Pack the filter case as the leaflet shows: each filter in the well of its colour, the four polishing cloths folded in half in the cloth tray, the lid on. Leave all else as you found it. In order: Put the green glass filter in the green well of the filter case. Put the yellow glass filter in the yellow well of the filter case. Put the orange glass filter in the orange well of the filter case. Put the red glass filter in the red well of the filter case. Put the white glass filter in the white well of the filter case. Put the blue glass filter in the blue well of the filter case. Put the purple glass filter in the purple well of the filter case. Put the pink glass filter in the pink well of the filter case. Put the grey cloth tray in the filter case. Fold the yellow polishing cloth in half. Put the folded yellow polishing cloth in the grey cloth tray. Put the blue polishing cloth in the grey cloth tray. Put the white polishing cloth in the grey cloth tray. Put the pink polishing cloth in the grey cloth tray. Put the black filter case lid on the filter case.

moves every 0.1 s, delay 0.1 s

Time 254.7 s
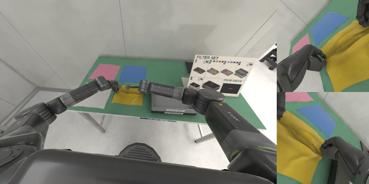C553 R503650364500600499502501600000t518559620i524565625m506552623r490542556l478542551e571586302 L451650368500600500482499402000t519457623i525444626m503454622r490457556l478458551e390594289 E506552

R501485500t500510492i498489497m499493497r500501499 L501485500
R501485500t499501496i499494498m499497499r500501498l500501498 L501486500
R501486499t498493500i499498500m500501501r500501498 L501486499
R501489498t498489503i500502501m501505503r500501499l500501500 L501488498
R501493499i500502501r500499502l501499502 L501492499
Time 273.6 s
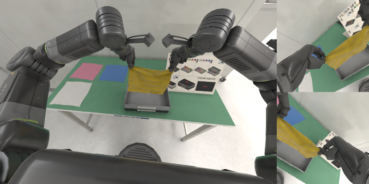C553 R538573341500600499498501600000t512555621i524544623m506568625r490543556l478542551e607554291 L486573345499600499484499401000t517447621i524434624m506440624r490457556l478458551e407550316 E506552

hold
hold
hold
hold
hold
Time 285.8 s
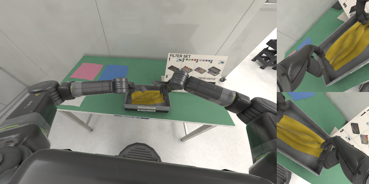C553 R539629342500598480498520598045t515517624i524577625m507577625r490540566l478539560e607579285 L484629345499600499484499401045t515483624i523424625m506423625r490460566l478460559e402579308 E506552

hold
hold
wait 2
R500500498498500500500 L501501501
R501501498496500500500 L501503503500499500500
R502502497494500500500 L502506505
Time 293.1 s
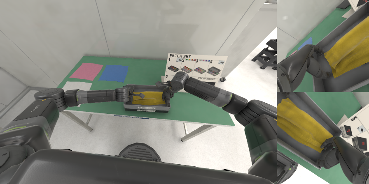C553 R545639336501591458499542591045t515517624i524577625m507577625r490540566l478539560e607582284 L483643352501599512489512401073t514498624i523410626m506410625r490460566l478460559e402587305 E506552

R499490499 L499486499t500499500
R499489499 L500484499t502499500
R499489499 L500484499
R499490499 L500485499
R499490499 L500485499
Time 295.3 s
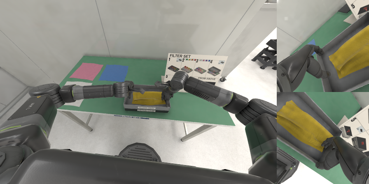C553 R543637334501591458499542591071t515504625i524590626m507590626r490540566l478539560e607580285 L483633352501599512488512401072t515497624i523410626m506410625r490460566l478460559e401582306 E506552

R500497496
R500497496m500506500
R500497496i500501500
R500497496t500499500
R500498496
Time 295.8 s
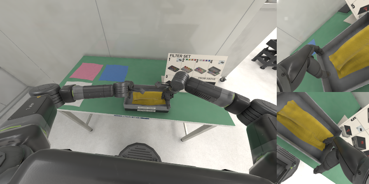C553 R543636333501591458499542591096t515488623i524606624m507607625r490540566l478539560e608580284 L483633352501599512488512401072t515497624i523410626m506410625r490460566l478460559e401582306 E506552

R500498496
R499498496
R499497496
R500497496
R500497496
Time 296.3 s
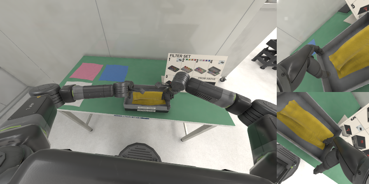C553 R543635331501591458499542591096t515488623i524606624m507607625r490540566l478539560e608580283 L483633352501599512488512401072t515497624i523410626m506410625r490460566l478460559e401582306 E506552

R500498496
R500498496
R500498496
R499497496
R499497496
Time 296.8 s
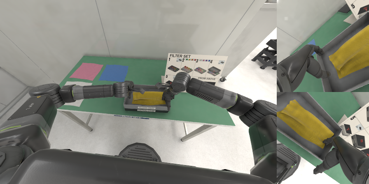C553 R543635330501591458499542591096t515488623i524606624m507607625r490540566l478539560e609580283 L483633352501599512488512401072t515497624i523410626m506410625r490460566l478460559e401582306 E506552

R500497496
R500498496
R500498497
hold
hold
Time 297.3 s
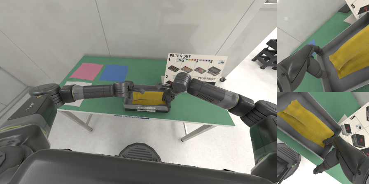C553 R543634328500591458499542591096t515488623i524606624m507607625r490540566l478539560e609580282 L483633352501599512488512401072t515497624i523410626m506410625r490460566l478460559e401582306 E506552

hold
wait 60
R499494499
R499490499
R499486499
R499486499
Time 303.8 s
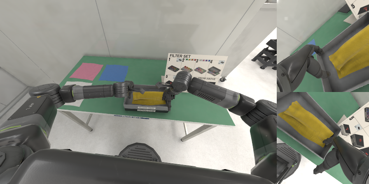C553 R543632328500591458499542591096t515488623i524606624m507607625r490540566l478539560e609579283 L483633352501599512488512401072t515497624i523410626m506410625r490460566l478460559e401582306 E506552

R499486499
R499487499
R499487499
R499487499
R499491499
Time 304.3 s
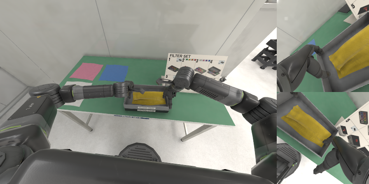C553 R543625328501591458499542591096t515488623i524606624m507607625r490540566l478539560e610577284 L483633352501599512488512401072t515497624i523410626m506410625r490460566l478460559e401582306 E506552

hold
hold
hold
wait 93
R498498503 L499495500
R496496509 L499490501
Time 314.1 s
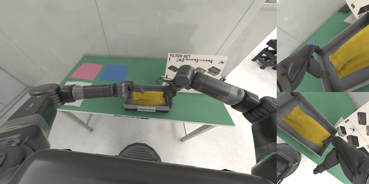C553 R542624328501591458499542591096t515488623i524606624m507607625r490540566l478539560e610576284 L483633352501599512488512401072t515497624i523410626m506410625r490460566l478460559e401582306 E506552

R493494517 L498483503
R491492524 L497479505
R490493525505501500500e488494513 L496481506498501500500
R490494522511501500500 L495487507496502501500
R491496520515501500500 L495490509496502501500
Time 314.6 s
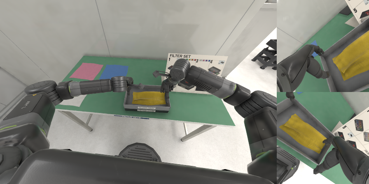C553 R539622338500592461500539592096t515488623i524606624m507607625r490540566l478539560e604575289 L482625354501599511488511401072t515497624i523410626m506410625r490460566l478460559e400579307 E506552

R491497521516500500500 L496492509495503500500
R491498522516501500500 L496493509495503500500
R490498522515501500500 L496492510495503500500
R491498520514501500500 L496493509496502501500
R493498517512500500500 L496493508497502501500
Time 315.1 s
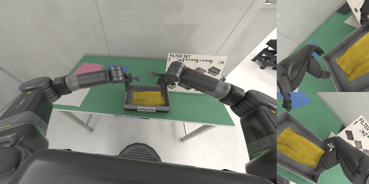C553 R534621351500599486501514599096t515488623i524606624m507607625r490540566l478539560e602576291 L479622359501600502483502402072t515497624i523410626m506410625r490460566l478460559e399574308 E506552

R495498512509500500500 L498495505498501500500
R497499507506500500500 L498497503498501500500
R499499503504501500500
hold
hold
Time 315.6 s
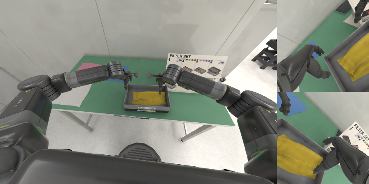C553 R532621356500600499502501600096t515488623i524606624m507607625r490540566l478539560e600577292 L478621361500600498481499402072t515497624i523410626m506410625r490460566l478460559e399573309 E506552

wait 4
Li500499500m500501500
Lt500503500i498495500m499513497
Lt500509500i495490500m499534482
Lt500513499i493488498m500539463
Lt500511499i494491498m501529460
Lt501506499m501512473
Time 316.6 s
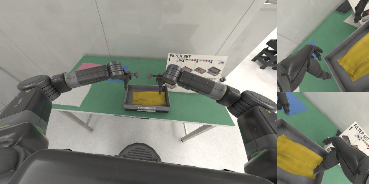C553 R532621356500600499502501600096t515488623i524606624m507607625r490540566l478539560e600577292 L478621361500600499481499402070t514504624i520401626m505437613r490460566l478460559e399573309 E506552

hold
Lm500501494
Lm500500496
hold
hold
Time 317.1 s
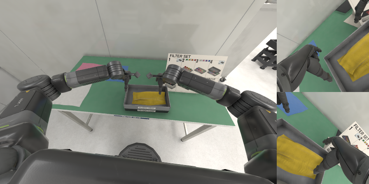C553 R532621356500600499502501600096t515488623i524606624m507607625r490540566l478539560e600577292 L478621361500600499481499402072t515512623i515394624m506457576r490460566l478460559e399573309 E506552

hold
Ri499500500m499497500
Ri497500500m498476498
Ri494500500m498449480
Ri493500500m500448461
Rm502467459
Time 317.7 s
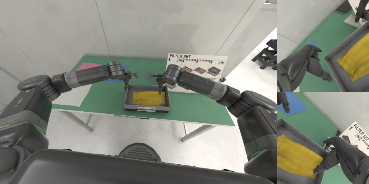C553 R532621356500600499502501600083t515488623i519606624m504565613r490540566l478539560e600577292 L478621361500600499481499402072t515512623i515394624m506457575r490460566l478460559e399573309 E506552

Rm501488475
hold
Rm500499493
hold
hold
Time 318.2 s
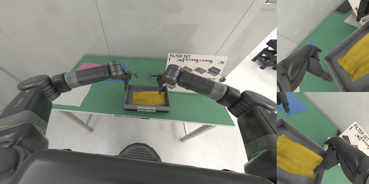C553 R532621356500600499502501600071t515488623i516604624m506544576r490540566l478539560e600577292 L478621361500600499481499402072t515512623i515394624m506457575r490460566l478460559e399573309 E506552

hold
hold
B501503500
B503510500
R499499499 B505521500
B508533500
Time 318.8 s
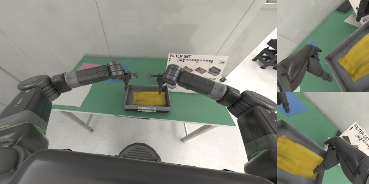C553 R532621356500600499502501600071t515488623i516604624m506544575r490540566l478539560e599577292 L478620362500600499481499402072t515512623i515394624m506457575r490460566l478460559e398573309 E506552

B511543501
B513550501
B514557501
B515561500
B516563500
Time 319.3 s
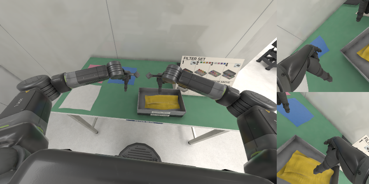C553 R532621356500600499502501600071t515488623i515604624m506544575r490540566l478539560e603577291 L478621362500600498481498402072t515512623i515394624m506457575r490460566l478460559e402573307 E506552

B517563500
B516563501
B515559501
B513552501
B512546500
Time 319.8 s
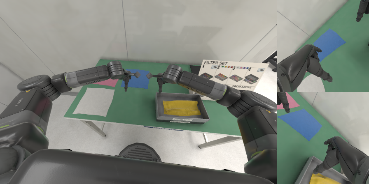C553 R532621356501600498502502600071t515488623i515604624m506544575r490540566l478539560e604577290 L479621361500600498481499402072t515512623i515394624m506457575r490460566l478460559e403573307 E506552

B509537500
B507527500
B504517500
hold
hold
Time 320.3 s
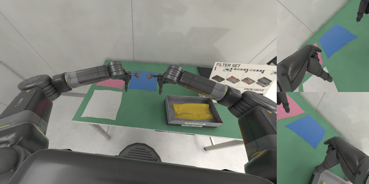C553 R533621356501600498502501600071t515488623i515604624m506544575r490540566l478539560e603577291 L479621361500600498481499402072t515512623i515394624m506457575r490460566l478460559e402573308 E506552

hold
hold
hold
hold
hold
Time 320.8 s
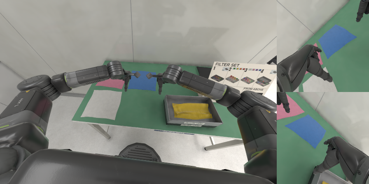C553 R532621356500600499502501600071t515488623i515604624m506544575r490540566l478539560e600577292 L478621361500600499481499402072t515512623i515394624m506457575r490460566l478460559e399573309 E506552

hold
hold
hold
hold
hold
hold
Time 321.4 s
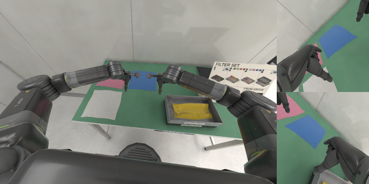C553 R532621356500600499502501600071t515488623i515604624m506544575r490540566l478539560e600577292 L478621361500600499481499402072t515512623i515394624m506457575r490460566l478460559e399573309 E506552

hold
R500499499
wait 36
R500502503t500510501i499495501 L500502503t500496501i500505501
R500505507t500515501i499490501 L500505507t500490501i500510502
R499509512t500515501i500488501 L500509512t500489501i500512501
R499511515t500513500i500492499 L500511515t500487500i500513500
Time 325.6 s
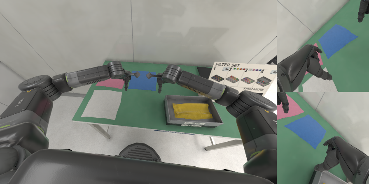C553 R532622358500600499502501600055t515500624i515595626m506544575r490540566l478539560e600578292 L478622363500600499481499402060t515505624i515402625m506457575r490460566l478460559e400573309 E506552

R498512516t500514500i500492499 L500513516t500488500i500512500
R499512516t500513500i500490500 L500513517t500488500i500512500
R499512516t500511500i500488500 L500512516t500487500i500513500
R499513516t500502500i500489500 L500511516t500489500i500510500
R499513516t500501500i500495500 L500512516i500505500
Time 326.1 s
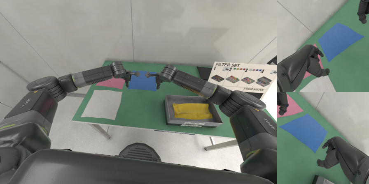C553 R531628366500600498502502600030t515517624i515580626m506544575r490540566l478539560e595580294 L478628371500600498481498402034t515487625i515421625m506457575r490460566l478460559e404576310 E506552

R499513516t500501500i500496500 L500513516t500498500i500502500
R500513516t500501500 L500514516t500502500
R499513515t501510499i501488498m500500498r500500499l500501499 L500514515t500495499i500508499m500500499r500500499
R499514513t500502500i500497500m500500499r500500501l501500500 L500514514t500498500i500501500r500501500
R499514511i500502500m500500501r500500501 L500514512t500493499i500506499r500500499
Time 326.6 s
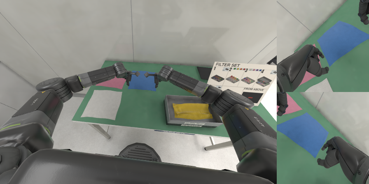C553 R531636375500600498502502600018t515523624i516568625m506543573r490540565l478539559e589583296 L478636380500600498481498402021t515479624i515430625m506457574r490460566l478460559e408579311 E506552

R500514509m500500501 L500514509t500501500i500497500m500500501r500500501e509503503
R500514507t500498500 L500514507r500499500
R501515505e493503502 L500514505
R500515504 L501515503
R501515503 L501515502
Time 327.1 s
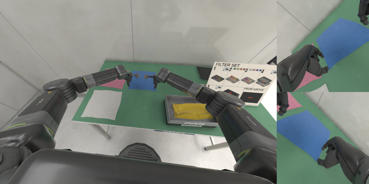C553 R531644379500600498502502600023t515520624i515573625m506543574r490540566l479539560e585585297 L478644385500600498481498402022t515479624i515427625m506457575r490459566l478460559e412581312 E506552

R500516502 L501515503r500501500
R501514502 L500514502
R500511501 L500511501
L500505500
R500501499
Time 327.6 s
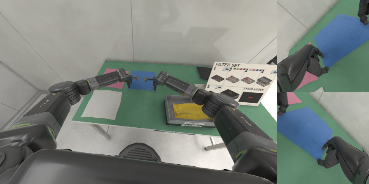C553 R531651381500600498502502600023t515520624i515573625m506543574r490540566l479539560e582588297 L478651386500600498481498402023t515480624i515427625m506457575r490460566l478460559e415584312 E506552

L500499499
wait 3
R500501500 L500501500
R500503500501500500500 L500503500501500500500
R500505500 L501506500
R500506501 L501506500
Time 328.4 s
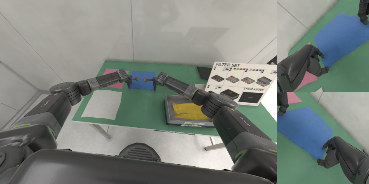C553 R531653381500600499502501600023t515520624i515573625m506543574r490540566l479539560e581589297 L478653387500600499481499402023t515480624i515427625m506457575r490460566l478460559e416585312 E506552

R500506501501500501500 L500506500501500500500
R500505500 L500505500
L500503500
R500501499
hold
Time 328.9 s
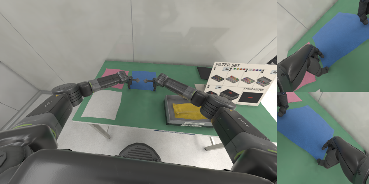C553 R531655382499600500502500600023t515520624i515573625m506543574r490540566l479539560e581590297 L478655387500600500481500402023t515480624i515428625m506457575r490460566l478460559e417587312 E506552

Ri499501500 Li499499501
Lt499500501
Rt500505500i500497500 Lt500496500i500503500
Lt500495500i500505500
Ri500496500 Lt500494500
Rt500506500i500496500 Lt500495500i500505500
Ri500495500 Lt500495500i500506500
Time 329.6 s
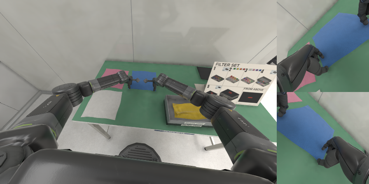C553 R531655382499600500502500600022t515521625i515572625m506543574r490540566l479539560e580590297 L479655388500600501481501402018t515476625i515429626m506457575r490460566l478460559e417587312 E506552

Rt500506500i500495500 Lt500495500i500507500
Rt500507500i500494500 Lt500495500i501508500
Rt500507500i500494500 Lt500495500i501504499
Rt500508499i500493499 Lt500495500
Rt501509499i501492499 Lt500495500
